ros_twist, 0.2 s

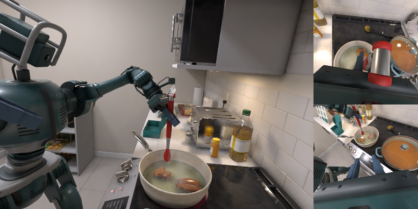R 401 -213 369, 31 73 -61, 92 -38 1, 36. L 561 186 264, 72 -8 -69, -3 -100 9, 13. Base. Camera 691 -378 470, -34 91 -24, 93 36 6

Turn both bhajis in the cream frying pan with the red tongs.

right_twist: {linear: {x: 0.000, y: 0.000, z: 0.000}, angular: {x: 0.00, y: 0.00, z: 0.00}}
right_gripper: {position: 0.036}
left_twist: {linear: {x: 0.000, y: 0.000, z: 0.000}, angular: {x: 0.00, y: 0.00, z: 0.00}}
left_gripper: {position: 0.009}
cmd_vel: {linear: {x: 0.000, y: 0.000}, angular: {z: 0.00}}
